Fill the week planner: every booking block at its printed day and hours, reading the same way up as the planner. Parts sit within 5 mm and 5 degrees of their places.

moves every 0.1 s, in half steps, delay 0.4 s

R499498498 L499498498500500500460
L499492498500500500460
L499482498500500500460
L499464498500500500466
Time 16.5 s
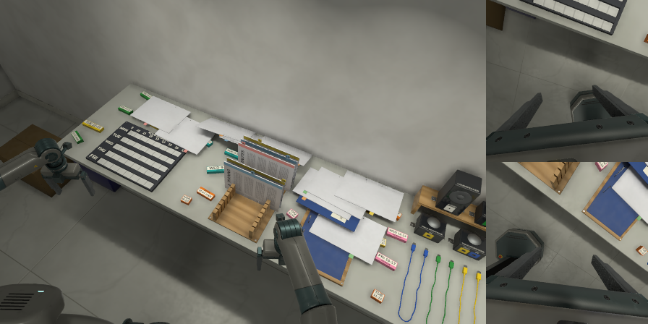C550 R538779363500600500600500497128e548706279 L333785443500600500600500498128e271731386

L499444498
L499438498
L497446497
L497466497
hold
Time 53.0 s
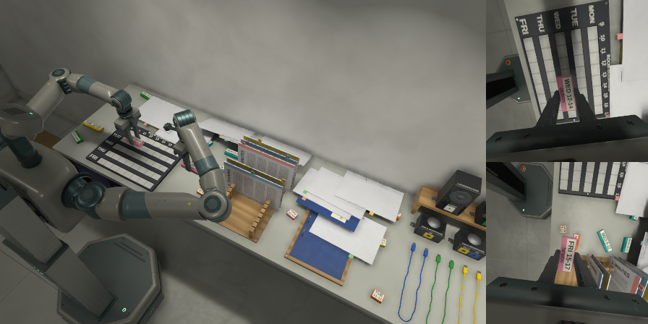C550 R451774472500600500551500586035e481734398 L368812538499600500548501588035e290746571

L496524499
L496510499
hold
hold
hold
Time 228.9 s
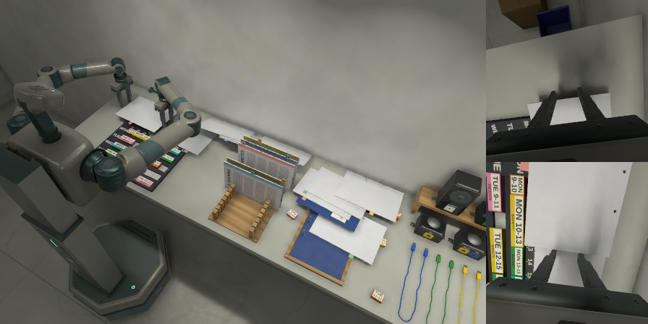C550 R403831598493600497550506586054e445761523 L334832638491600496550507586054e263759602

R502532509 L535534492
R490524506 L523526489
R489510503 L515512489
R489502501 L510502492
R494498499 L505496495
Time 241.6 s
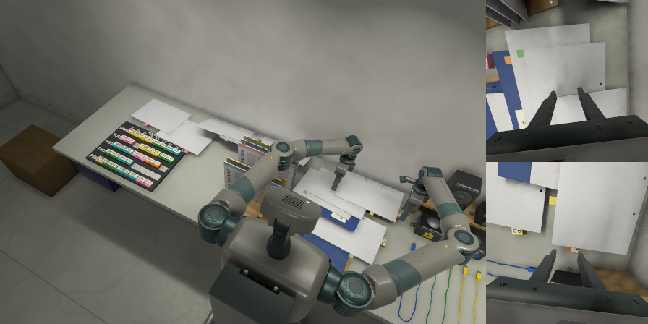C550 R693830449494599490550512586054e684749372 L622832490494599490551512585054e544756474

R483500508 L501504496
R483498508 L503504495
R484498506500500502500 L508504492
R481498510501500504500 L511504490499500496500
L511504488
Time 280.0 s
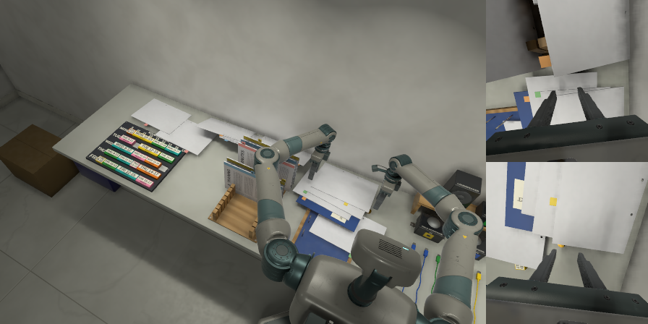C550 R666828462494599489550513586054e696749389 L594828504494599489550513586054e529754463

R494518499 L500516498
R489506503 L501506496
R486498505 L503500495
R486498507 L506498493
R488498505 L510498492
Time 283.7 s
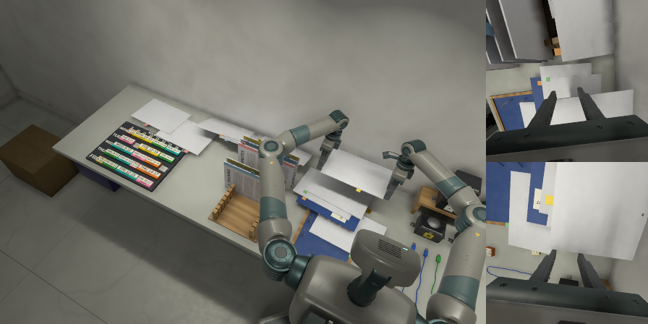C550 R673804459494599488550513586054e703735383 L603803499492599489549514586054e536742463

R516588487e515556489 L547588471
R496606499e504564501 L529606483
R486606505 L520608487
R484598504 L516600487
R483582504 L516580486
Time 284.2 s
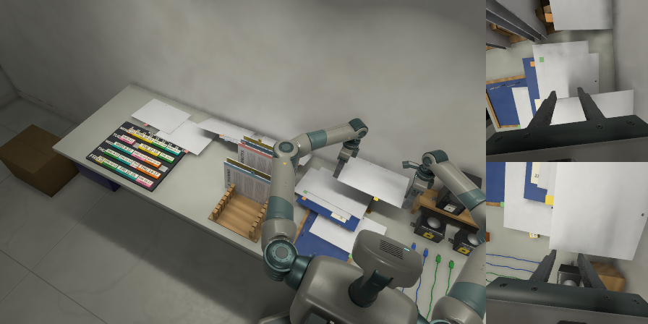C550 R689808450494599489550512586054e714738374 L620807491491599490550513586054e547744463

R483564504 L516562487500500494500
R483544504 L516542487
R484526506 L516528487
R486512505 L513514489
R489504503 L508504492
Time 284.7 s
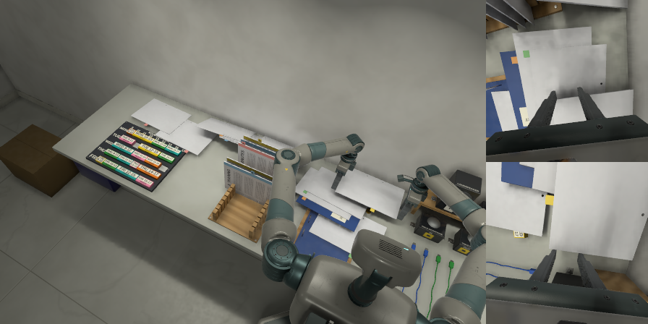C550 R691832449494599489550513586054e714752374 L621831490492599490550513586054e549757462

R494498499 L503498495
R499496496 L499496498
R501496494 L496496501
R506496493 L493494502
R506490493 L493488502
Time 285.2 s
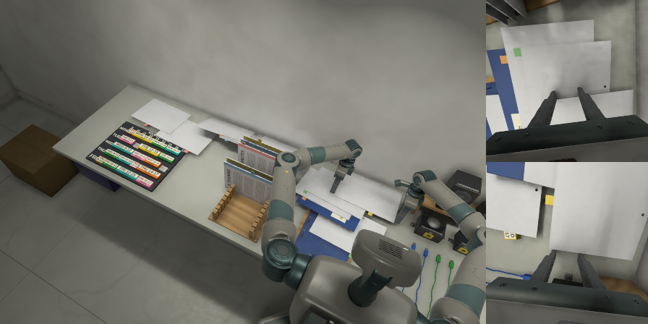C550 R691837449494599489550513586054e714754374 L621836490492599490550513586054e549759462

R503478495e500486502 L496476499
R499456496 L497452495
R496438493 L497434489
R483432477502500499500 L490432466
R469436461505500497500 L483442438502502499500
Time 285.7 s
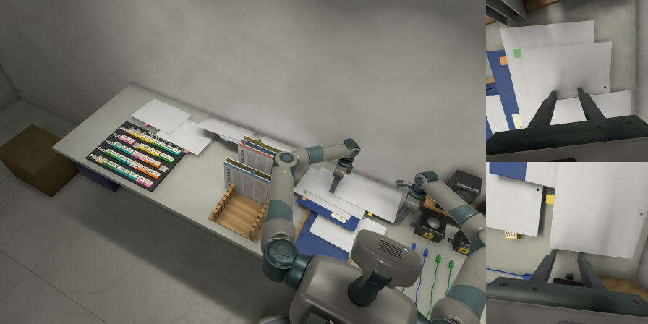C550 R691837449492599490550513586054e715754373 L621835490494599489550512586054e547759462

R449456435505498495500 L474458407504502499500
R433476417505498495500 L467474386505502497500
R424492404505498495500e533484459 L466482376503502497500e460502504
R420498401505498495500e525486465 L465488369503504497500e454502501
R423502406505498495500e520488472 L464488367e459500500
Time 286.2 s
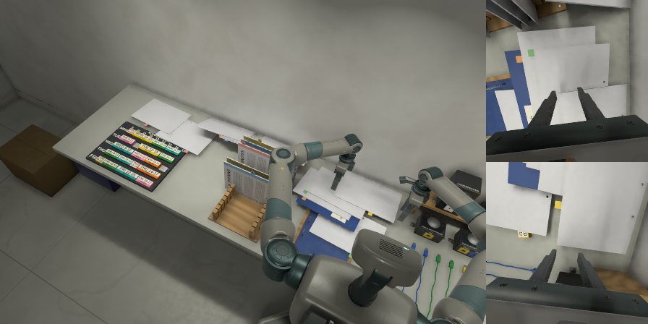C550 R688824444493599492550510586054e720746368 L619823484495599490551511586054e540752463

R429506414505498497500 L462488366502504499500e467494500
R445516432505498497500 L462488366502502499500e480500499
R463526451505500497500 L464490369502502499500e490498499
R480530474 L465490371502502499500e498504500
R491528487 L466490376502504499500e508502500
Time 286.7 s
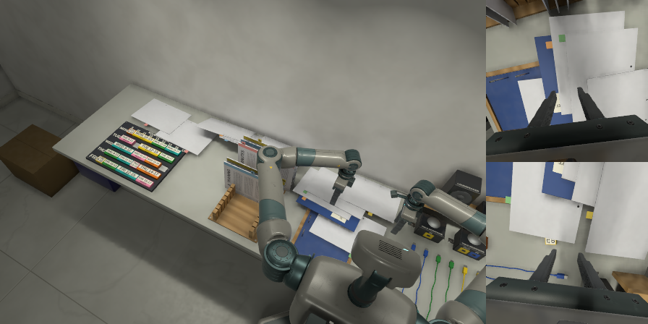C550 R673823425498600497549503587054e726743360 L612820458497600495553506585054e529751463

R497518495 L471492389e516504500
L474494407502502499500e516502502
L480500427502502499500e518506501
L484506442502502499500e516510500
L490514460e517512498
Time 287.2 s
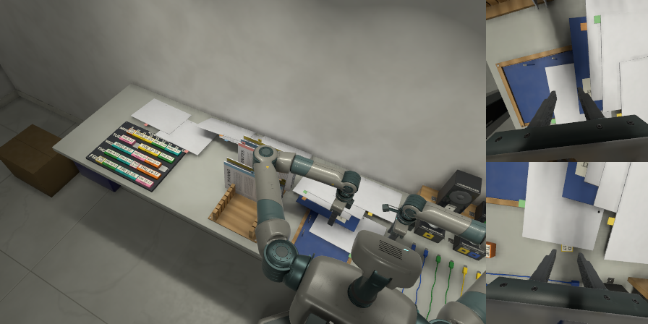C550 R667828417499600500549500587054e727745359 L605817431499600498554502584054e528751463

L492518473
hold
L498506491
hold
hold
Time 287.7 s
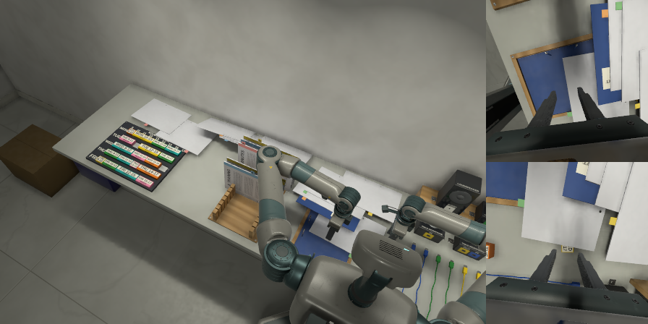C550 R667829417499600500549500587054e727746359 L602819417500600500555500583054e532753463

hold
L500498500
hold
R498498500
R496498501
hold
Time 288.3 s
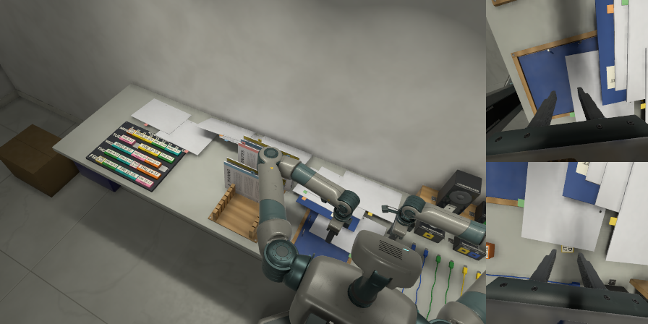C550 R667829417499600500549500587054e727746359 L602820416500600500555500583054e532753463

R498498500
hold
hold
R502508499
R503520497500502498500
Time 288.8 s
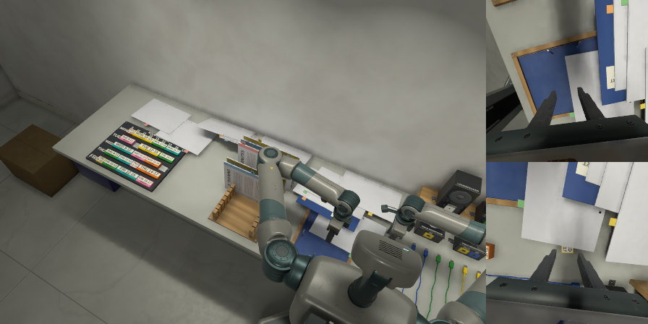C550 R666829418499600500549501587054e727746359 L602820416500600500555500583054e532753463

R505536497500504498500
R503546497500504500500
R500546498
R500536498
R499520498
hold
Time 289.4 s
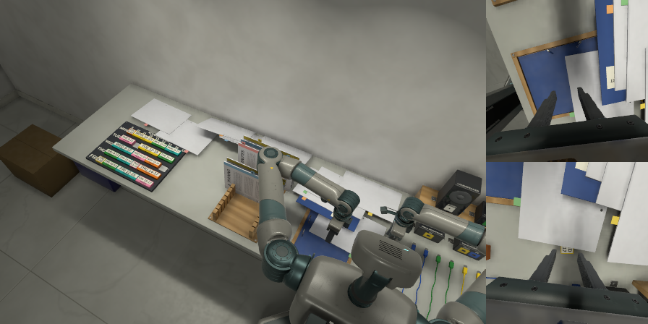C550 R667833417500600500550500586054e727747359 L602820416500600500555500583054e532753463

hold
hold
R500498498500500500460
R500498498500500500460
R500498498500500500460
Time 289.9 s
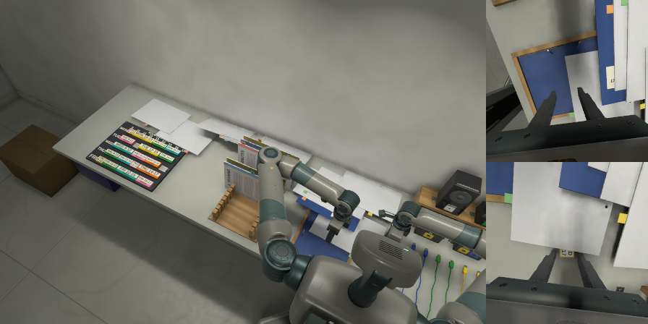C550 R667839417499600500551500586054e727752359 L602820416500600500555500583054e532753463

R498498500500500500490
R499498498500500500490
R499498498500500500490
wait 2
R500498498
R505498495
R513498489
R523498483
R530498479
R535498478
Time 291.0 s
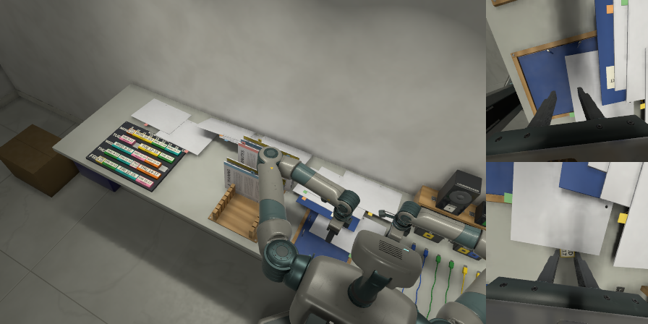C550 R667839417499600500551500586037e727752359 L602820416500600500555500583054e532753463

R532492479
R527482482
R520476487
R511478490
R505478495
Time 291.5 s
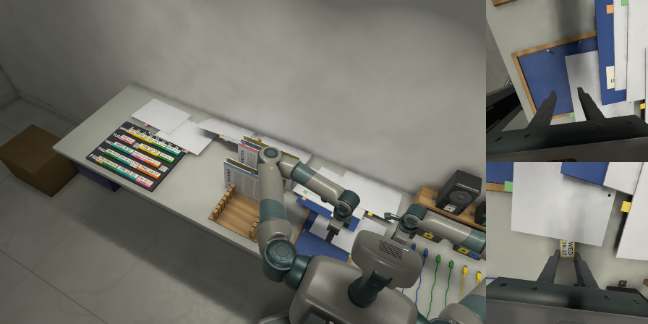C550 R673839414499600500551500586037e730752355 L602820416500600500555500583054e532753463

R501476496e500480502
R500462498e500472502 L501498494
R501444496 L508498486
R508424486 L518500470
R520408464 L531502450
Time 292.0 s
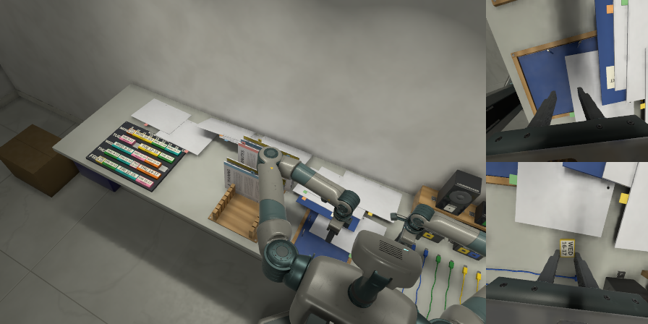C550 R676834412499600500551500586037e732749350 L602820416500600500555500583054e532753463

R533404443 L547502431
R546404427500498500500 L562502411500502500500
R552408418 L572502397
R555412415498498500500 L578504390
R553412415e524458397 L578504388500502498500e651508450
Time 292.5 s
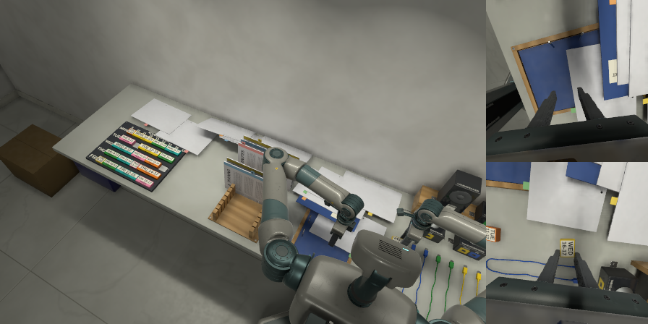C550 R679819407500600500551500586037e736740344 L607821409500600500555500583054e542754463

R553412415498498500500 L578504388
R551410414 L576502388500502498500
R553412415 L576502388
R553412415498498500500 L574504391500502500500
R551414416 L572506397
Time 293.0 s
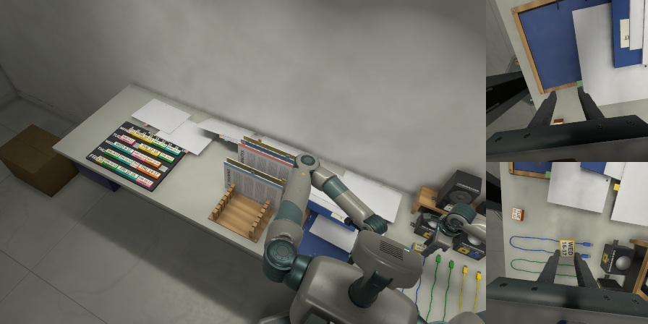C550 R691800390499600501550500587037e742731322 L624822387499600500557500582054e574757455

R547420421 L560512410
R540428432 L545524431499502498500
R530444448 L527530458
R520460464 L511532480
R510476478 L504524493
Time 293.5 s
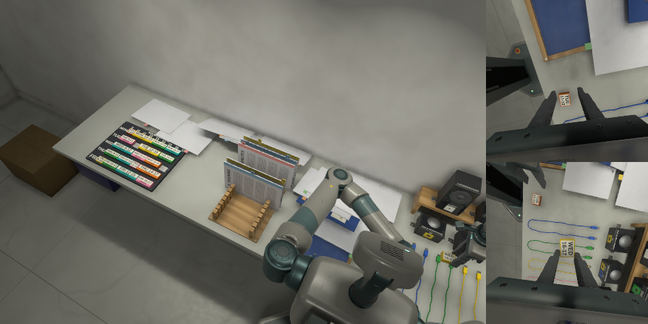C550 R703782372499600501549500587037e744727299 L640823365499600501557500582054e601759439

L499514498
hold
hold
hold
R498498500
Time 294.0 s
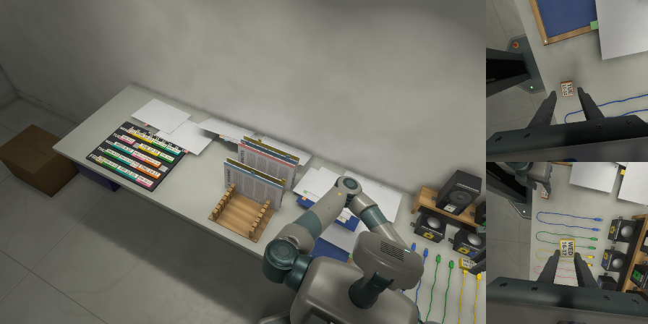C550 R708774365499600500549501587037e744726291 L644829359499600500558500581054e605763434

hold
L496498501
hold
L496498501
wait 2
L498508500
L500518500
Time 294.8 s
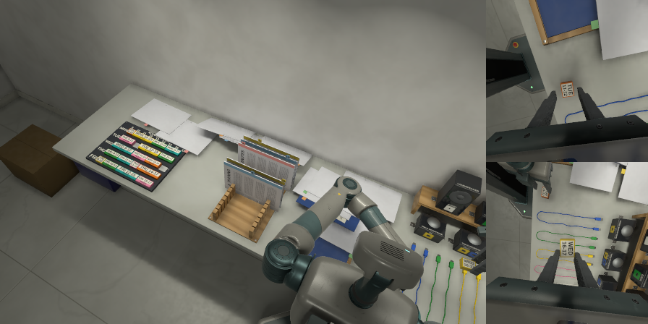C550 R708774364499600500549501587037e744726291 L644829360500600500558500581054e605763435

L500536500500498500500
L500546500
L498546500
L498536500
L498520500
L499508498
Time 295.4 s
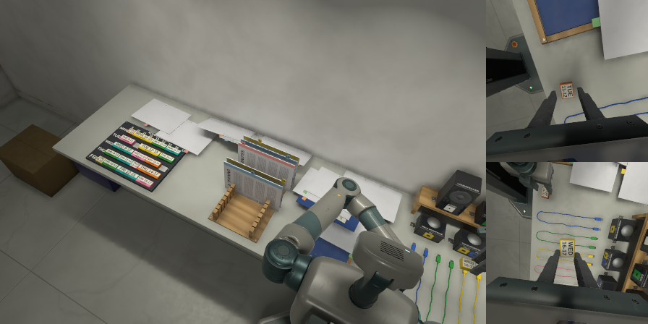C550 R708774364499600500549501587037e744726291 L644834360499600500558500582054e605766434

hold
hold
L496498499500500500460
L496498499500500500460
L496498499500500500464
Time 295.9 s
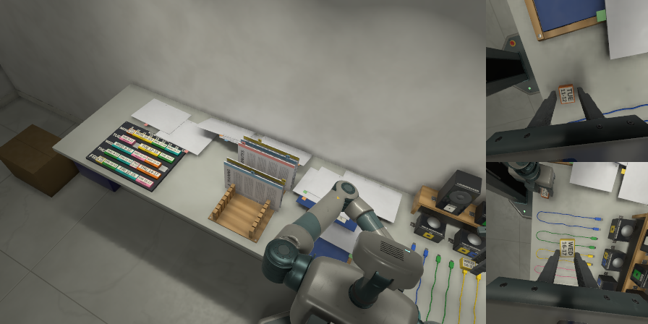C550 R708774364499600500549501587037e744726291 L644839360500600500557500582054e604770434

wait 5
L498494500
L498484500
L498462501
L498438501
R491498502 L486416513
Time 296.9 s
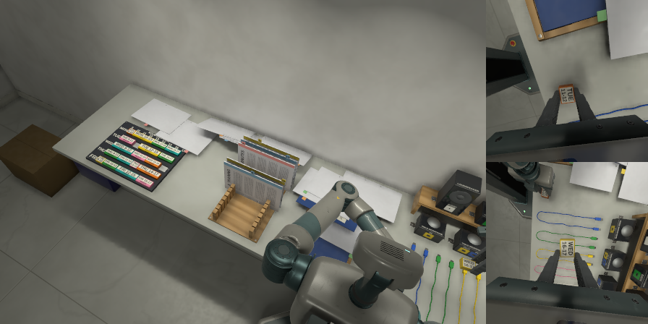C550 R708774364499600500549501587037e744726291 L644839359499600500557500582035e604770434

R484498506e499492510 L469404533
R467496516e499486527 L446408558500498500500
R447496528e498480547 L426422578
R423496542500502500500e496472573 L414438592
R402498553e490464595 L411446597500498502500
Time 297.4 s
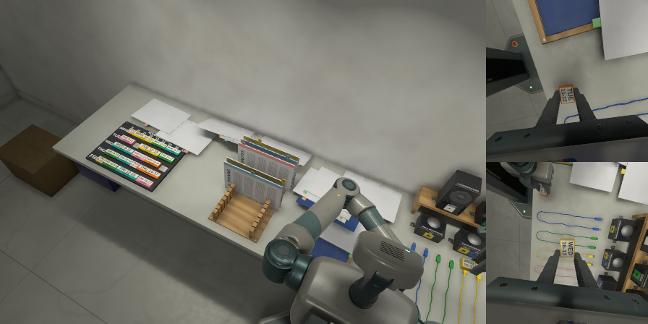C550 R708774364499600500549501587037e744726291 L644830360500600500557500582035e604764435

R389498560500504500500e483458613 L411448599501496502500
R382498565500504500500e476458624 L411448597
R378498566502504500500e467458630 L411446597
R376498565501504502500 L411448597500498500500
R378498564501504502500 L411446597500496500500
